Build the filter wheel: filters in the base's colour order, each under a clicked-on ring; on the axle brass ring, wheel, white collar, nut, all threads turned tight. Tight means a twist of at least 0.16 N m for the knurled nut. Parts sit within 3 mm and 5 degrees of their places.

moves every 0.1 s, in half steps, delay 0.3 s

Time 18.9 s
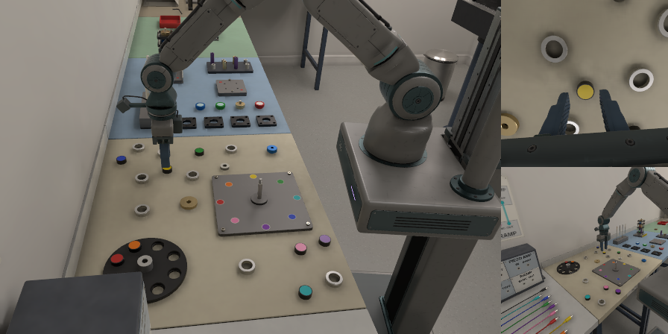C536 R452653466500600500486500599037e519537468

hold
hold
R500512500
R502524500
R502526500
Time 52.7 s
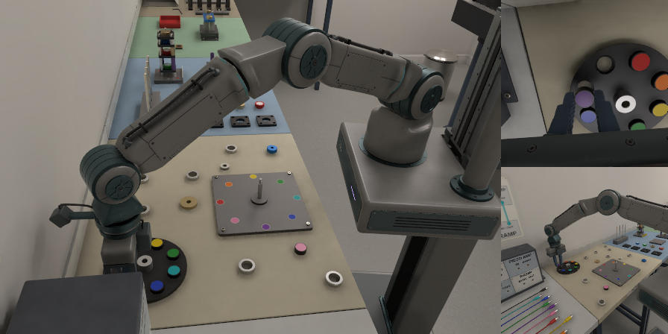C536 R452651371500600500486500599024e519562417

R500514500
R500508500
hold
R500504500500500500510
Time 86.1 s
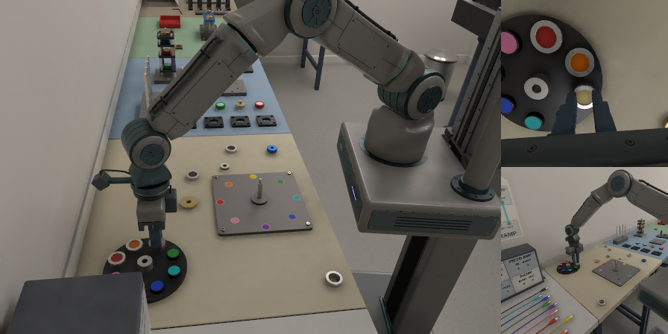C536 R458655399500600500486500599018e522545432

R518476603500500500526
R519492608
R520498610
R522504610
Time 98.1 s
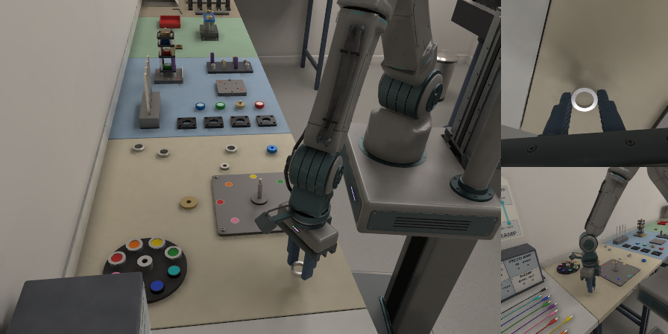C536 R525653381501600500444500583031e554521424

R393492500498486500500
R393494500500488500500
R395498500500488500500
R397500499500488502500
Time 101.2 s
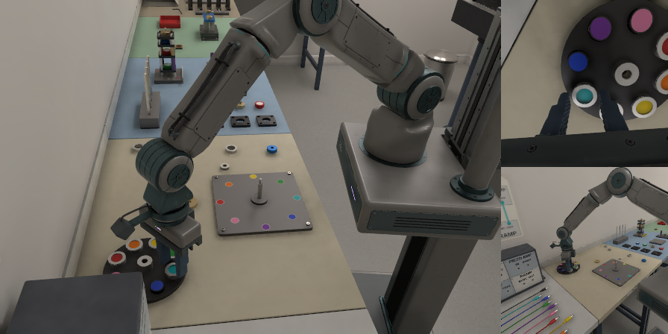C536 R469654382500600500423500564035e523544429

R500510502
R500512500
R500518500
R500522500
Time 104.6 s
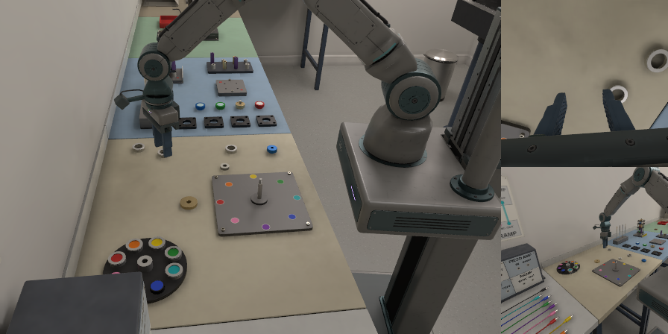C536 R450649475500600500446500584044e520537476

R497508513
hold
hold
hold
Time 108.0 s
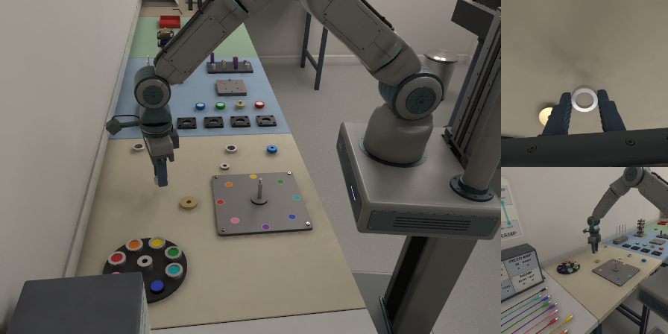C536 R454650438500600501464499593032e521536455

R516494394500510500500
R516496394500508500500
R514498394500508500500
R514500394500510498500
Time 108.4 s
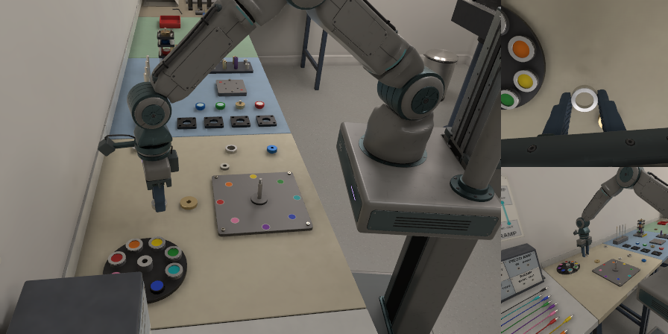C536 R457648414500600500471500596032e523538442

R514502394498510500500
R515504398498508500500
R515508406500508500500
R511512424500510500500
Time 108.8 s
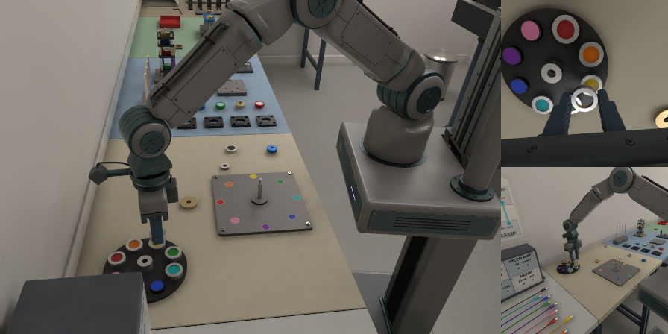C536 R460648394500600500477500597032e524541433

R508516447500508500500
R504512472498506500500
R502508489
hold
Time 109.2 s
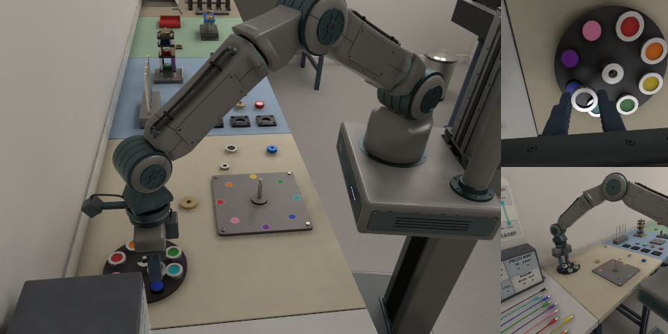C536 R463651375500600500484500599032e525548421

hold
hold
R500508500
R500518500
R498522500
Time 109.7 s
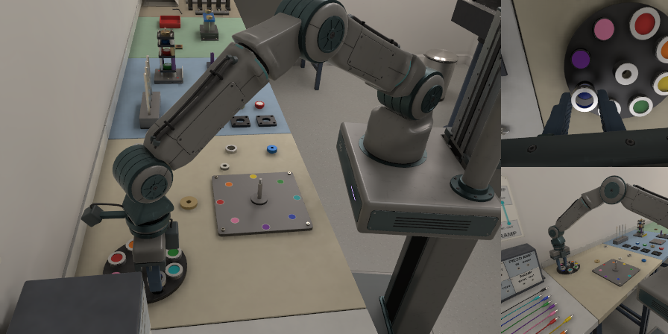C536 R463652373500600500485500599032e525551419

R500520502
R500512502
R500506500502502500510
R500502500502502500504
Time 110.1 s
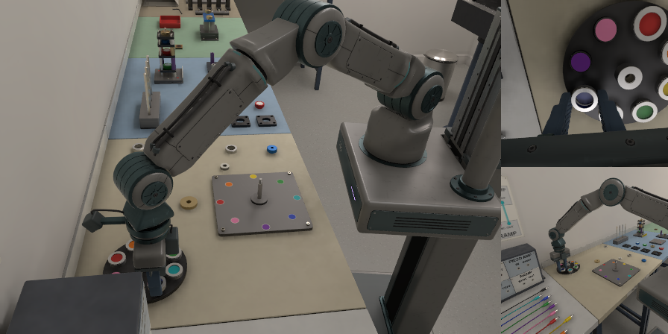C536 R463656373500600500485500599032e524552418

R500500500500500500500
hold
hold
hold
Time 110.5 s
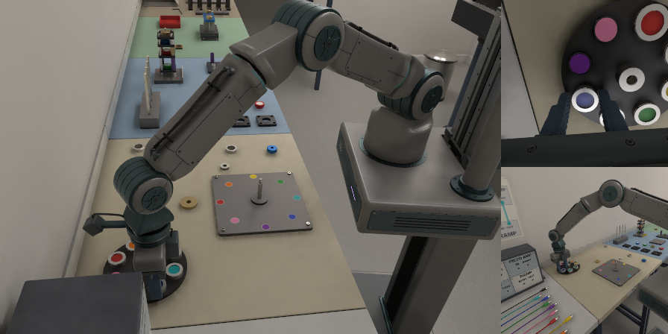C536 R463657373500600500486500599036e524554418

R500486500
R502476500
R502480501
R500494502500500500482
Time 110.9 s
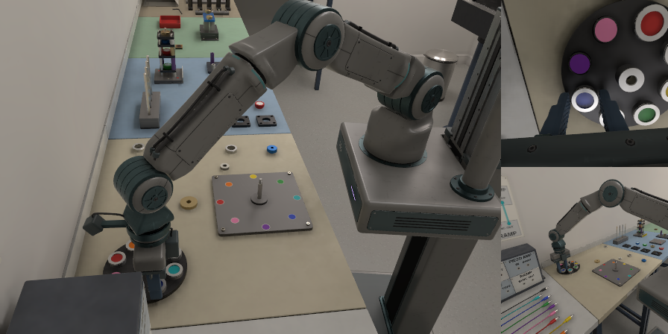C536 R463657373500600500486500599036e524553418

R498502500
R500506500
R500508500
R500512500
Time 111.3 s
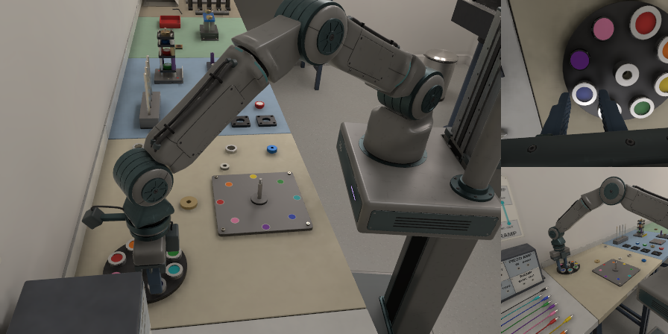C536 R463653373500600500486500599020e525551418

R500518500
R500522500
R500532500
R500542500
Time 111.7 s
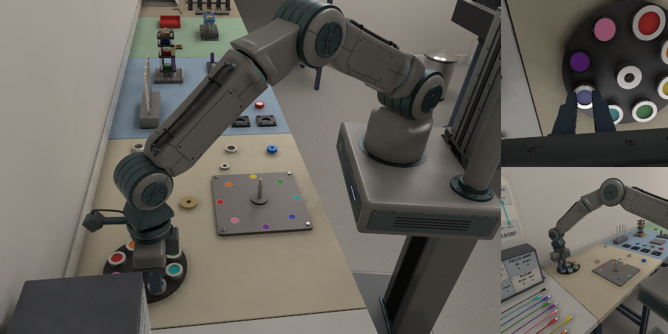C536 R463655373500600500486500599018e524553418

R500542500
hold
hold
R500522500
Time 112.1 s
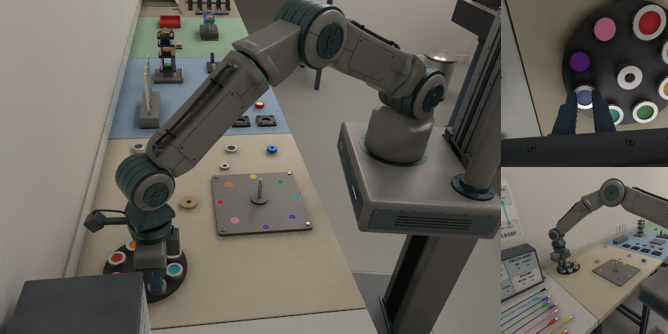C536 R463656373499600500486500599018e524553418

R499500502
R495464515
R490430535
R484426563
R476448584500500500526
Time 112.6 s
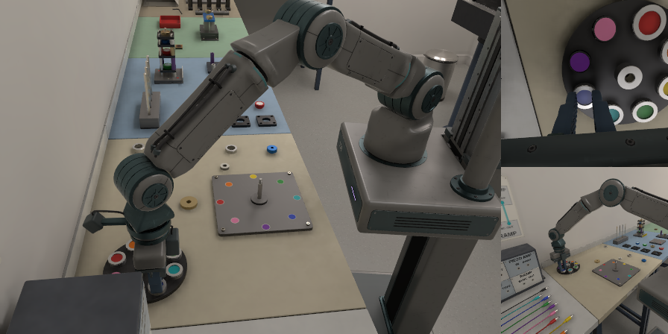C536 R463656373500600501486500599018e524553418

R471468595
R472480599
R472488601
R470494601
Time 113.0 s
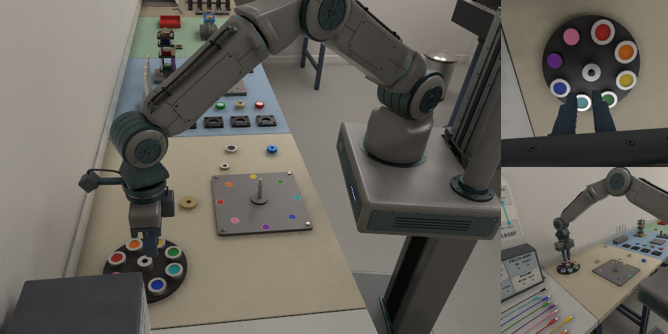C536 R459642385500600500486500599029e526543427

R470500601
R472502599
R472504599
R470508599
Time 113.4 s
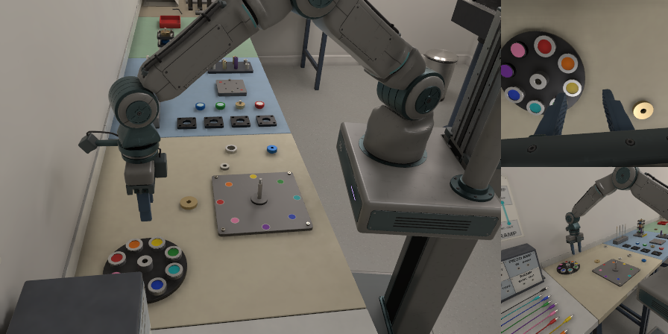C536 R453639407500600500486500599044e524538438

R470510601
R470512601
R470512601
R470514601
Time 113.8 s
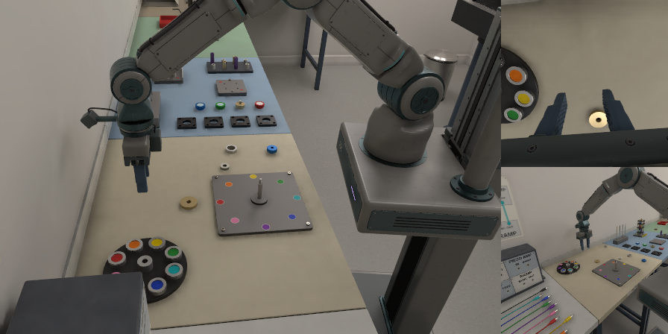C536 R447640429500600500486500599044e521538449

R472516601
R472518599
R470520599
R472522599
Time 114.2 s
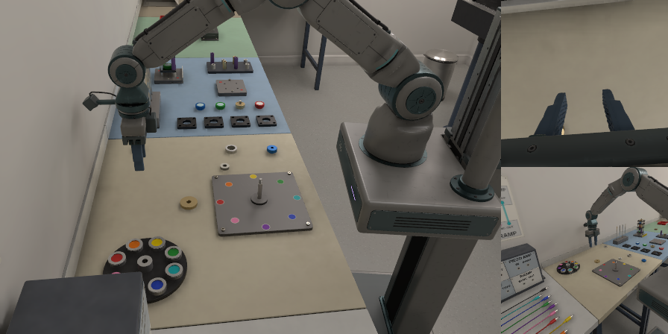C536 R440643451500600500486500599044e516541460

R473524595
R475524586
R479524569
R485520551
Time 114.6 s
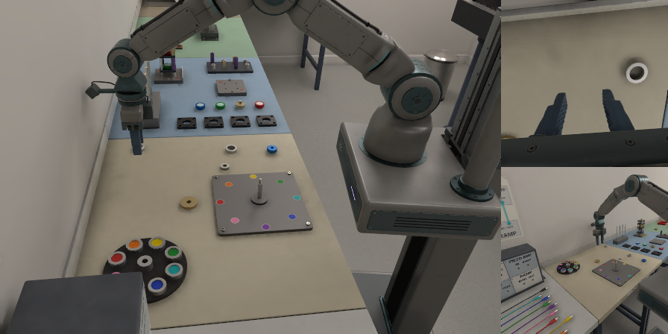C536 R433648476500600500486500599044e511550474

R492514528
R498508511
hold
R500500498
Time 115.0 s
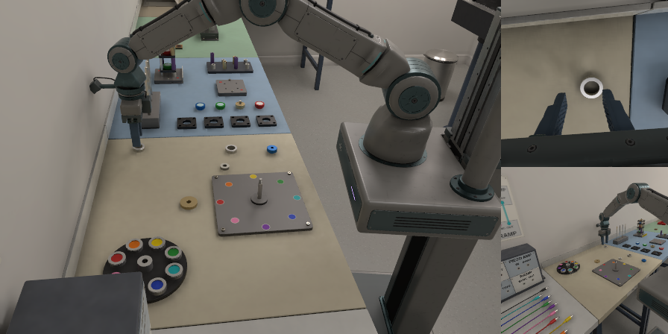C536 R430652489500600500486500599044e508555479

hold
hold
R500514500
R500528502
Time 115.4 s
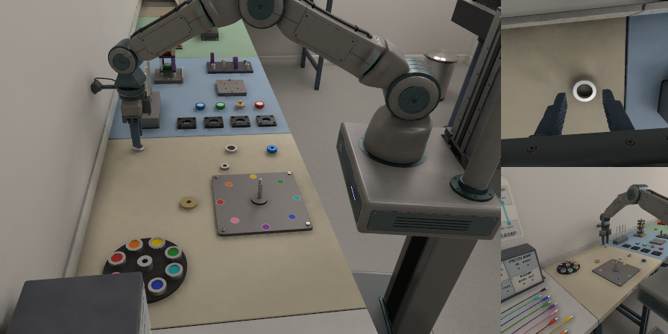C536 R429653490500600500486500599044e508556480

R500530502
R500522500
R500512500
hold
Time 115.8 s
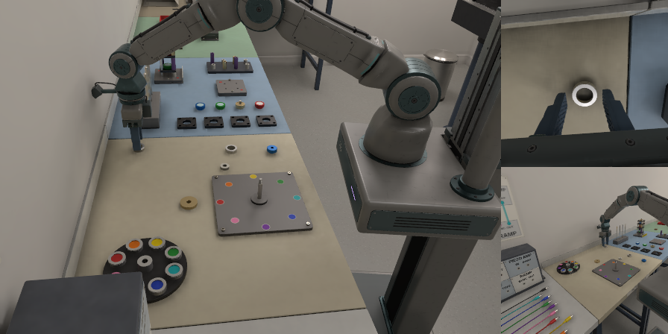C536 R429657490500600500486500599044e507558480

R500500500
R500500500500500500460
R500500500500500500460
R500500500500500500469
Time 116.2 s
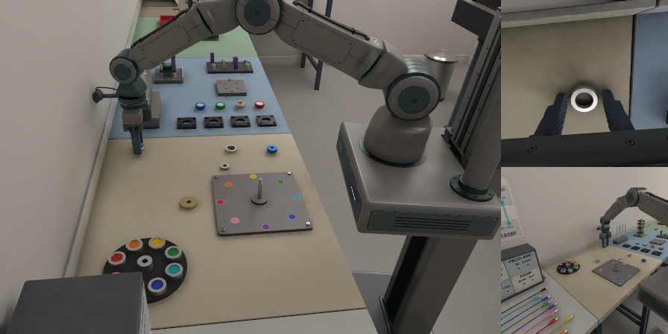C536 R429659490500600500486500599044e507560480

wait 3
R502486489
R506474474
R512472444
R517478416
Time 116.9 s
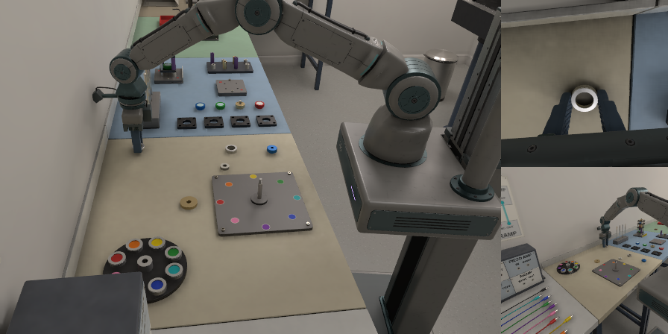C536 R429659490500600500486500599031e507559480

R519482397
R521486395
R521488397
R520488401
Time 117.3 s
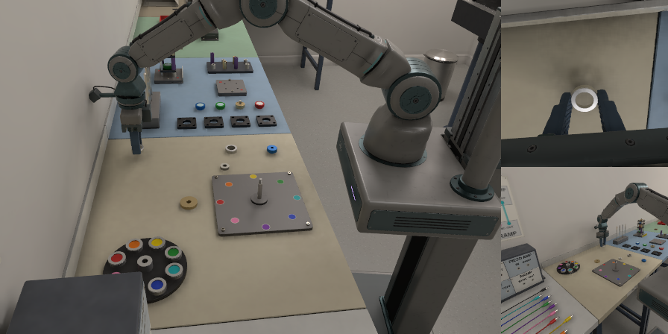C536 R431654479500600500486500599031e509553474

R522490398
R522490398
R519492397
R519492397
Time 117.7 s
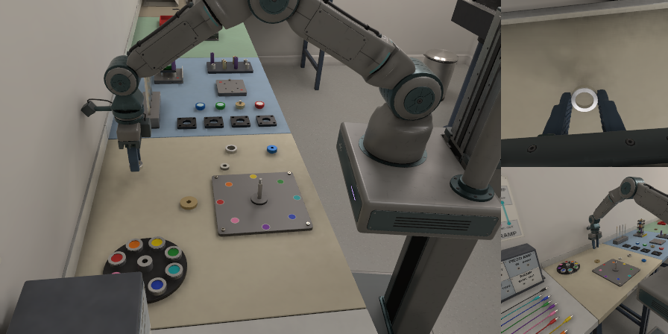C536 R436651456500600501486499599031e512548462

R522492398
R522494398
R519496397
R519496397
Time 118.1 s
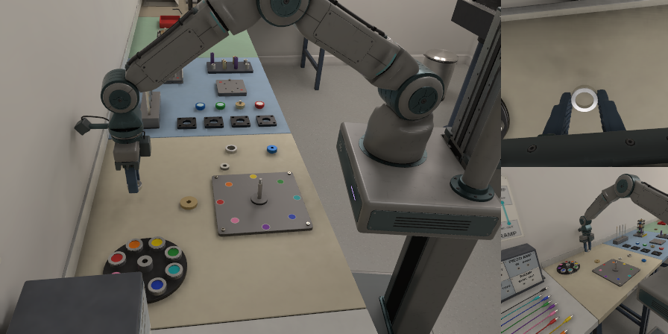C536 R440650433500600500486500599031e514546450

R519496397
R522498398
R520500399
R520502399
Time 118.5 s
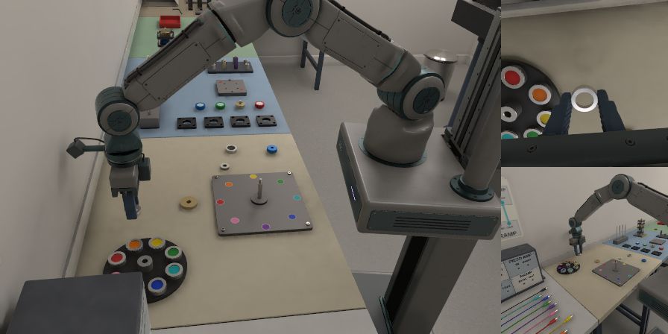C536 R445648408500600500486500599031e517549436

R518506401
R518510408
R514512427
R511514450
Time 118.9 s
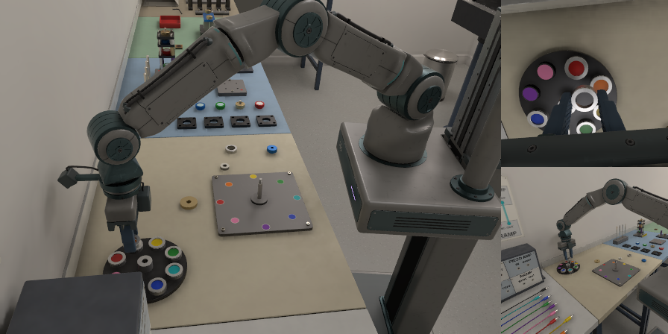C536 R449648388500600500486500599031e519553427

R506512474
R502508491
R500504498
hold
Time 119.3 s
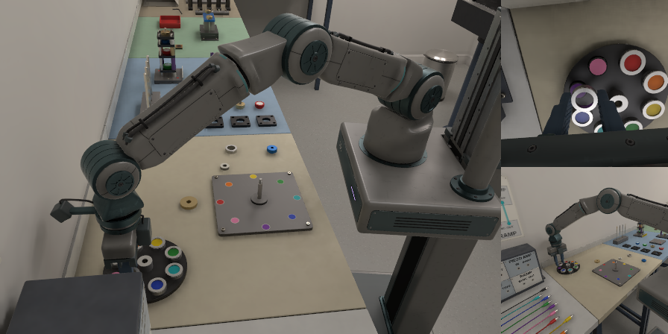C536 R452651372500600501486499599031e520560418

hold
R500508502
R500516502
R500522502
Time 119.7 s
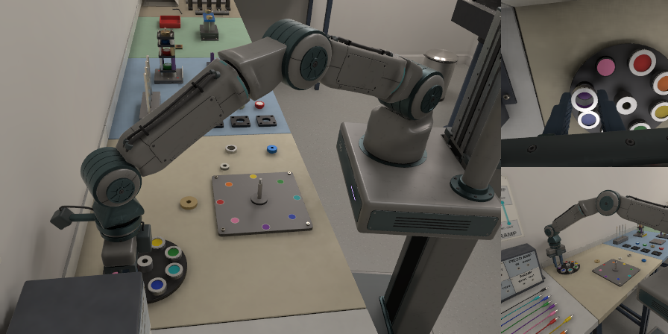C536 R452652371500600500486500599031e520562417

R500520500
R500512500
R500506500500500500510
R500502500500500500504
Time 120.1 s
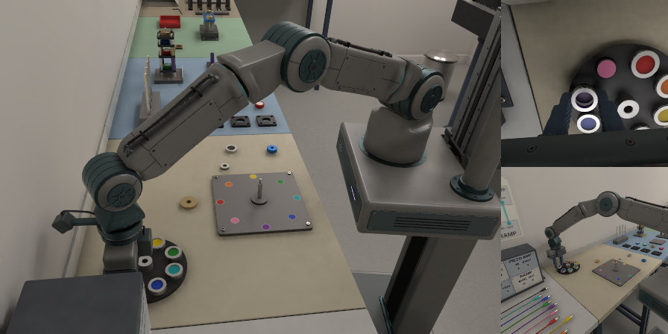C536 R452655371500600500486500599031e519563417

R500500500
hold
hold
hold
